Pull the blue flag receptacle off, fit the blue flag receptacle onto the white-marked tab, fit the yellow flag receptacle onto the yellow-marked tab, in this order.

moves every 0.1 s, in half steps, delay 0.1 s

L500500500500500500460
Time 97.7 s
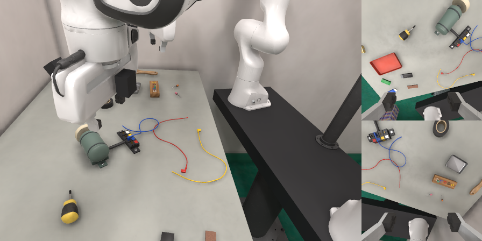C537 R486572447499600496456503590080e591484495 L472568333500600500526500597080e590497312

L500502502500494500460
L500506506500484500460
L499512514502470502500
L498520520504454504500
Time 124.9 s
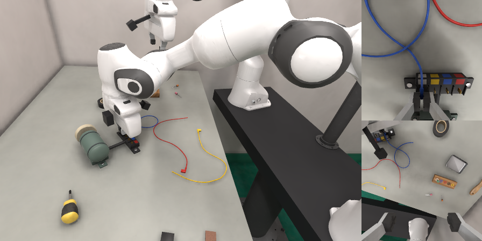C537 R486572447499600496456503590080e591484495 L461628390500600500562500422004e566535349

hold
L496492500
L498496500500498502510
L498498500500498502505
hold
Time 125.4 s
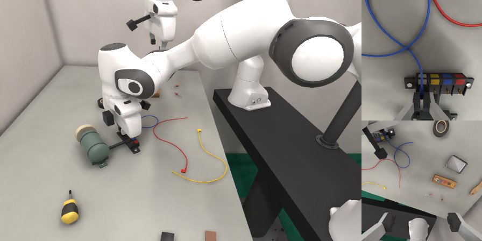C537 R486572447499600496456503590080e591484495 L461628390500600500563500422004e566535349

hold
hold
hold
hold
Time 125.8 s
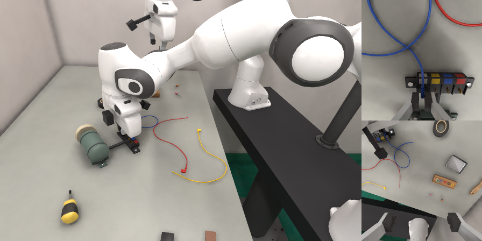C537 R486572447499600496456503590080e591484495 L461628391499600500563501422009e566535349

hold
L500490500
L500480500
L504462500502498500500
L510450499502496500512
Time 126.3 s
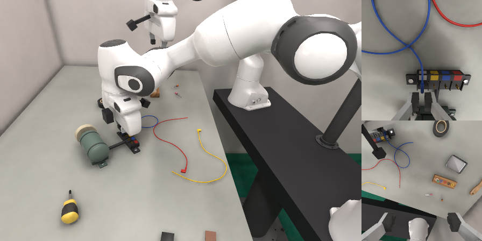C537 R486572447499600496456503590080e591484495 L461625390499600500563501422009e566534349

L522448498506488500500
L540464497508478501500
L555484494512468503500
L565496495514464503500
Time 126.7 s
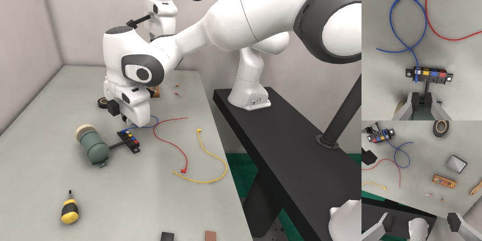C537 R486572447499600496456503590080e591484495 L468616390498600505572505431010e572523347

L569502494514462501500
L569504494514462501500
L569504494516462499500
L569504494516464497500
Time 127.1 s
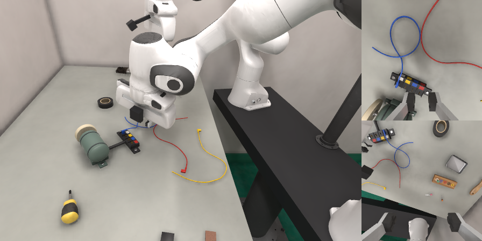C537 R486572447499600496456503590080e591484495 L483616389492598515589514456021e581510345

L567502493516464497500
L567502493516464497500
L567502493516464495500
L567504493519464493500
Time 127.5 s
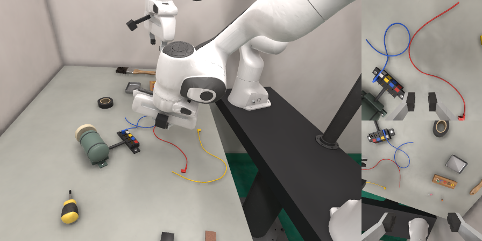C537 R486572447499600496456503590080e591484495 L497616387487596526598517485021e590501341

L567504495519464493500
L569504496519464492500
L569504496519466492500
L567504493519466492500
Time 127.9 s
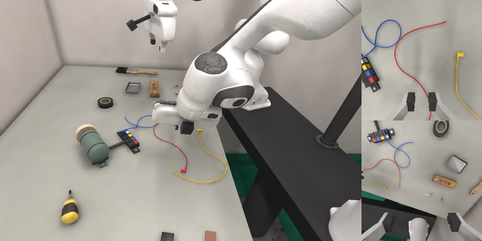C537 R486572447499600496456503590080e591484495 L512617386483592535598512516021e597496337

L563504495519468490500
L558502497519472490500
L544502498513478493500
L528502500508486495500
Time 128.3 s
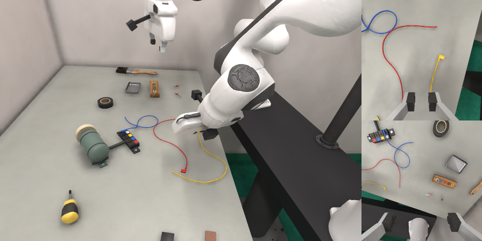C537 R486572447499600496456503590080e591484495 L526617384479588543592503540021e603492334

L512502501
L502502500
hold
hold
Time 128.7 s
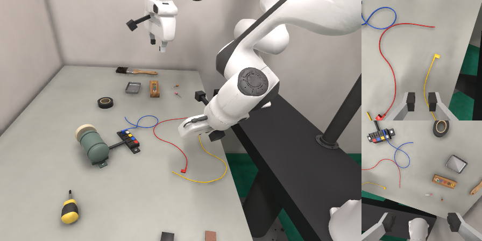C537 R486572447499600496456503590080e591484495 L529618384478587545590500544021e605492334

L500500502500500500500
hold
L500506502500502500492
L502514500500504500500
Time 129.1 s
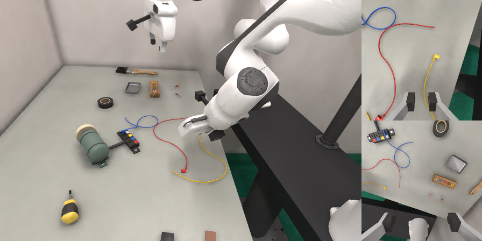C537 R486572447499600496456503590080e591484495 L528618384478587545590500543021e605492334

L504526500500508500500
L506540502502514500500
L506548502500516500500
L506546502500512500500e470520518
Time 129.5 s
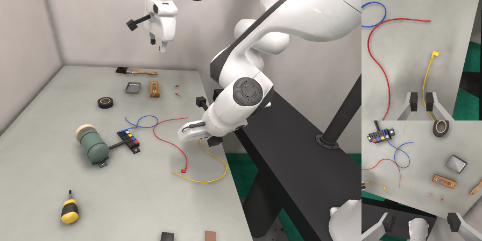C537 R486572447499600496456503590080e591484495 L529625384482587546593500536013e600494335

L504534502500508500500e479516516
L502526500
L500518500
L500510500
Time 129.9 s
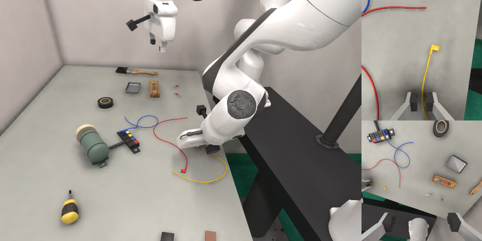C537 R486572447499600496456503590080e591484495 L530632385484587547595500531013e595498338

L500506500
hold
hold
L500502500500500500488
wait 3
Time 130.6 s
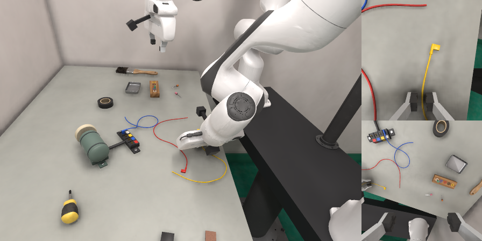C537 R486572447499600496456503590080e591484495 L530633385484587547595500531013e594498339

hold
hold
L498496500
L498482500
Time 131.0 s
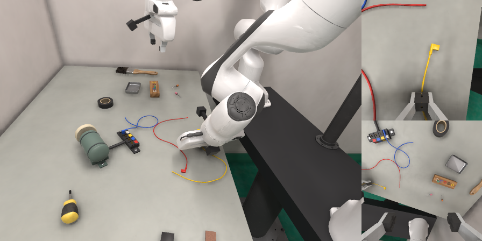C537 R486572447499600496456503590080e591484495 L530633385484587547595500531000e594498339

L500462500
L502440500
L500424500
L500418502
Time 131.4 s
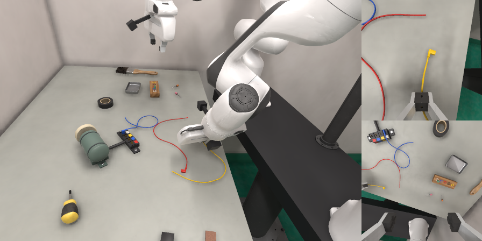C537 R486572447499600496456503590080e591484495 L530625385484587547595500531000e600494336

L500418502
L500420500
L500434498
L500454500
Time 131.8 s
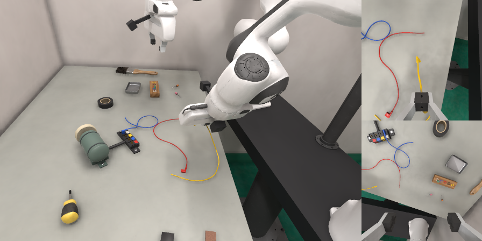C537 R486572447499600496456503590080e591484495 L530607385484587547595500531000e614488329

L500474500
hold
hold
hold
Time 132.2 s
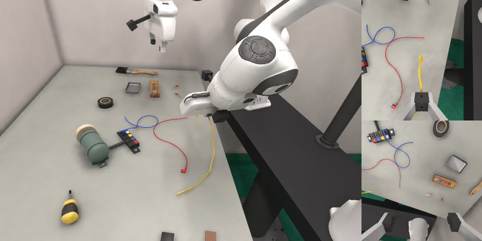C537 R486572447499600496456503590080e591484495 L530601385484587547595500531000e619486326

hold
hold
hold
R500500500500502500460 L498500502
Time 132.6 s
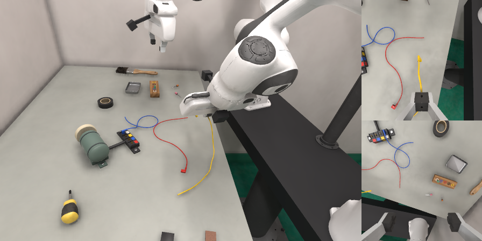C537 R486572447499600496456503590080e591484495 L530601385484587547595500531000e619486326

R500502498500510498460 L494500505500500504500
R502506496498520496460 L487502513497500508500
R505510492497538492500 L476502522495500516500
R505514490497552490460 L463504529492500523500
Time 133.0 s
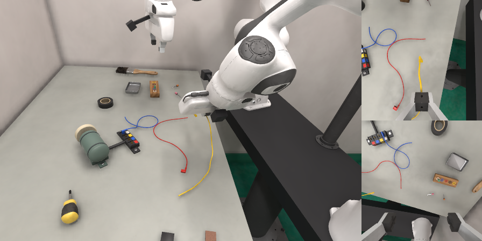C537 R486572446500600496463504593078e591484494 L529601386482587546595503531000e618487327

R505516488497560488474 L457504535492500527500
R507518489497562486500 L457504539492500527500
R507516489497564486500 L457504539492500527500
R505518488499564486500 L459504533492500527500
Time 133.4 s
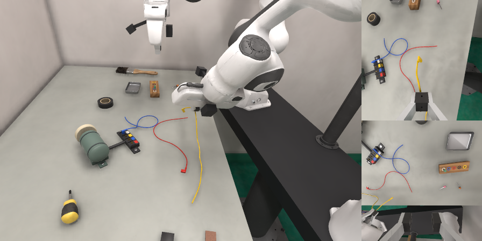C537 R487576444506599492507508599030e588484492 L520601393466584541593523530000e610490333

R505516488499564484500 L468502523494498522500
R505516488501562484500 L481502516495498512500
R507516487503562484500 L493504507
R507516487503562482500 L500504502500500502500
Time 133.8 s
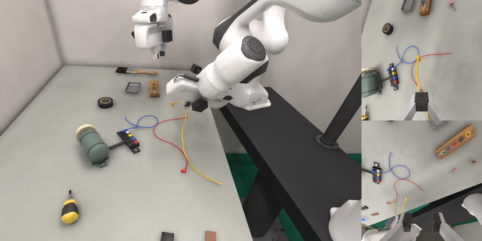C537 R489579441513598487554504584030e585485490 L513602399453580537588538529000e601494339

R507516489504562480500
R505518488506562480500
R505516486506562480500 L502502500
R507516487506562478500
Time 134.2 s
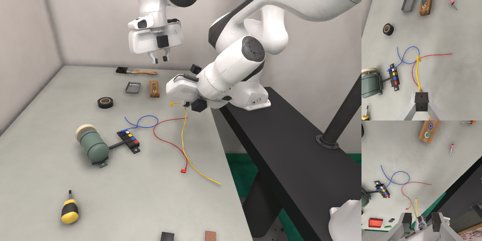C537 R490583438520597483587491548030e582485488 L513602399452580537588539529000e601495339

R507516489508560479500
R507516489510560479500
R505516488512560477500
R505516488512560475500
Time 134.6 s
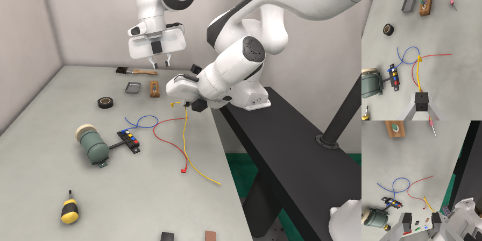C537 R492587436526594478597474502030e579486486 L513602399452580537587539529000e601495340

R505516486512558475500
R507516489514558475500
R505516488514558475500
R505516488516558475500
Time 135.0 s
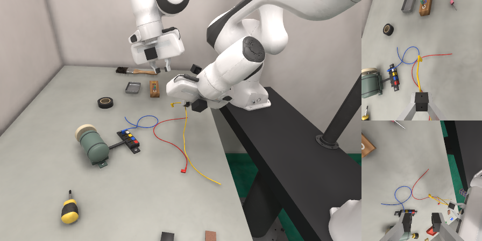C537 R493590433533591474580459457030e575487484 L513602399452580537587539529000e601495340

R507516489516556473500
R507516489516556471500
R505516488518556471500
R505516488520554472500
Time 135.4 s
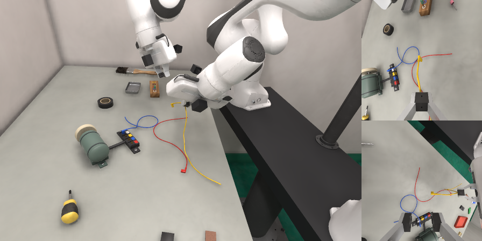C537 R494594430539587470543454423030e572488482 L513602399452580537587539529000e601495340

R507516487521554470500
R507516489521554470500
R505516488523552470500
R505516488525552468500
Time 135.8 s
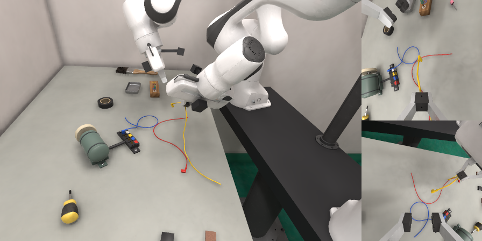C537 R495597428544583466496464407030e568489479 L513602399452580537587539529000e601495340

R505518486525552468500
R507516489525550468500
R507516489525548466500
R505516488527548466500
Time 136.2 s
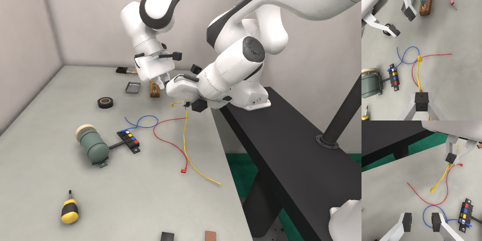C537 R497601425550578463453488412030e564491477 L513602399452580537587539529000e601495340

R505516488527546468500
R507512489525542470500
R505510490518532477500
R502506494511520485500
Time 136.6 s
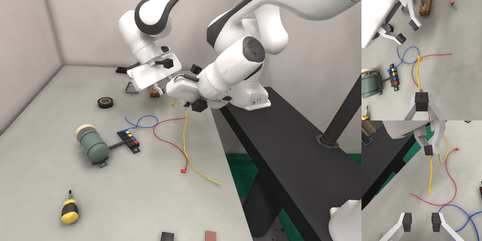C537 R498604422555573460426519435030e560493475 L513602399452580537587539529000e601495340

R500504498505510492500
R500502500
hold
hold
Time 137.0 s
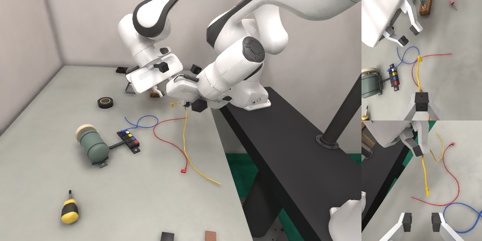C537 R498605422556571458422528444030e559494474 L513602399452580537587539529000e601495340

L496504498498504502500
L494504502498508506500
L491506509499512514500
L489504517500518520500
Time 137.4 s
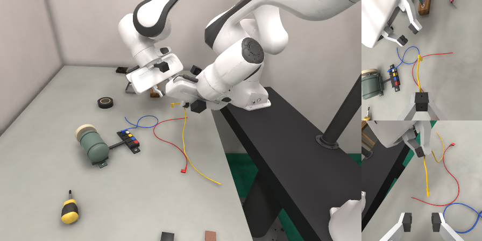C537 R498605422556571458422528444030e559494474 L512603399452579537588541526000e601495341

R500500506500504502500 L486506519498522522500
R497502512500508506500 L485510513496522522500
R496504522501516510500 L485510513498522522500
R496504530503524512500 L485508513498522524500
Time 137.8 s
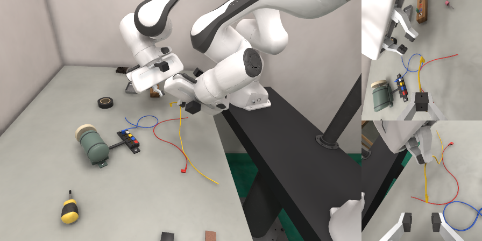C537 R498605423553572456420526446030e560493475 L509604402446572544583555512000e604497349

R495504534503526514500 L485508511498520522500
R493504534503526514500 L487506513498520520500
R496504526503520512500 L489506509499516516500
R499502518501514508500 L494504505499510510500
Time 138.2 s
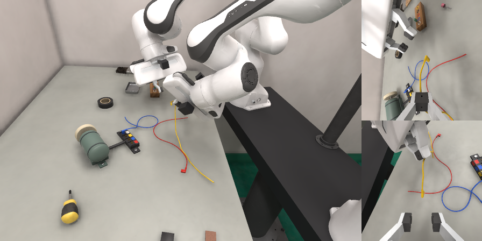C537 R497606430537578449409519463030e567490480 L506606406442563552573568498000e605499353

L498502504500504504500
hold
R500500500
hold
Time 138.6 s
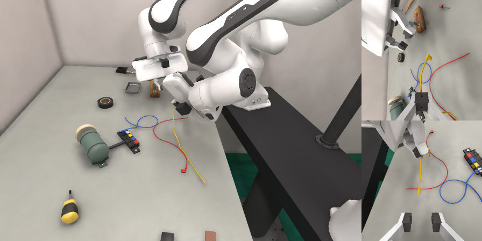C537 R497606432531579447406515469030e569489481 L505606407442560554569572495000e605499353

hold
hold
hold
hold
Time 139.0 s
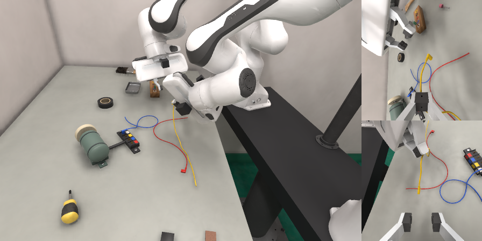C537 R497606432531579447406516468030e569489481 L505606406442560554570572495000e605499353

hold
hold
hold
hold
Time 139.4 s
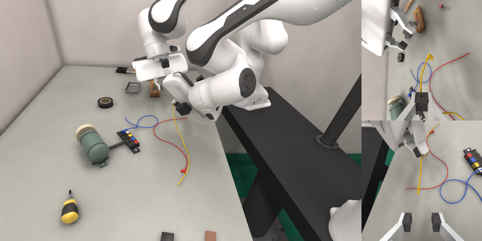C537 R497606432531579447406516468030e569489481 L505606406442560554570572495000e605499353

R504504494500506504484
R511510489499510508500
R520518480499516512500
R522524476499520514500
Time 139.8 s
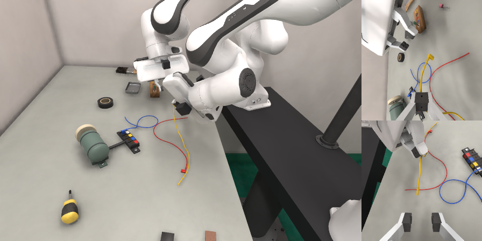C537 R498607431527580446405513472029e571488481 L505606406442560554570572495000e605499353

R522526478501518512500
R518524481501514508500
R509522485
R505518486
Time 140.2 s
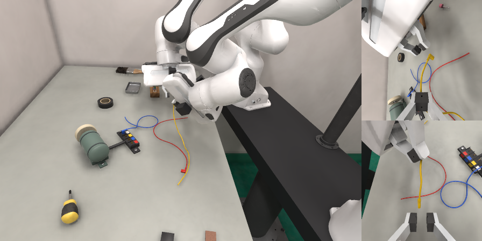C537 R502613426512581443401505485014e573488480 L505606406442560554570572495000e605499353

R501514490
R502508494
hold
hold
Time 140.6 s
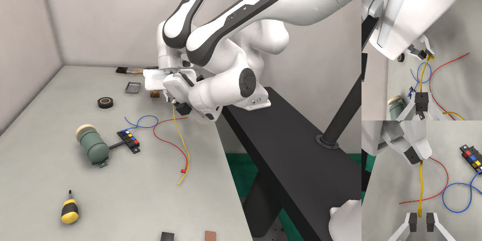C537 R503616424512582443401504485014e571488478 L505606406442560554570572495000e605499353

hold
R500500500500500496500
R502500500499498492500
R502502500499496488500
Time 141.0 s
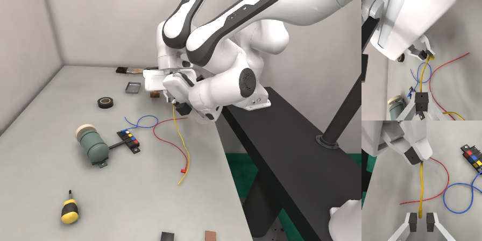C537 R503616424514581443401506485014e571489478 L505606406442560554570572495000e605499353

R504502498499494484500
R504502498499494484500
R502500500499496490500
R502500500498498496500
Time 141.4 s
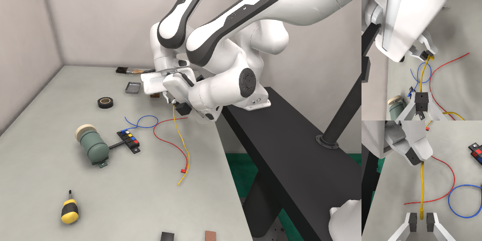C537 R503616424525579444403517481014e568490477 L505606406442560554570572495000e605499353

hold
hold
hold
R498500500500500500485
hold
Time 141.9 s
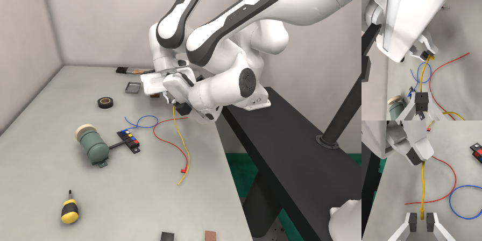C537 R504616424526578443403517481014e568490477 L505606406442560554570572495000e605499353

R500500500
hold
R500500500
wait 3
L500500500500500500518
hold
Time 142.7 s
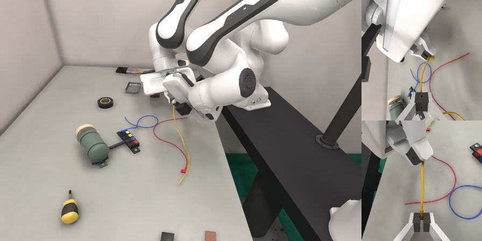C537 R504616424526578443403518481004e567490477 L505606406442560554570572495000e605499353

hold
hold
hold
hold
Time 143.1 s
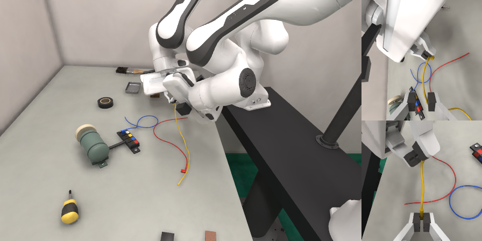C537 R504616424526578443403518481004e567490477 L505606406442560554570572495018e605499353

L506496497
L515488493498500500500
R496500496500496502500 L535478489496500496500
R491500491501488508500 L559474489493500491500
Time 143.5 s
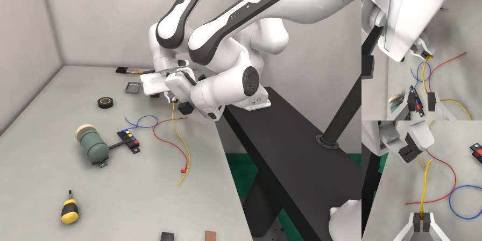C537 R503616424526578443404517480004e567490477 L508605405442561554570571494018e606498352

R483500483503476518500 L581474493489500487500
R474500474502464528500 L596480498485500483500
R465502465503456534500 L600484500484500481500
R461502461505450537500 L596486502483500483500
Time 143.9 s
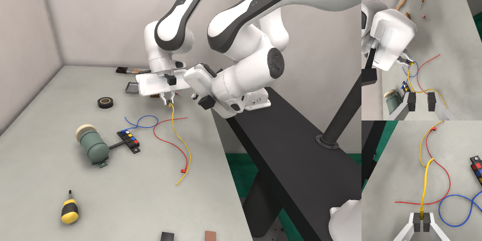C537 R499616419524583450409503460004e566491475 L526600404449571548577563488018e613492343

R461502461505448539500 L582490501485500485500
R459502463505446537500 L558494501489500489500
R461500461505444533500 L534496501493500493500
R459500463508444531500e487516469
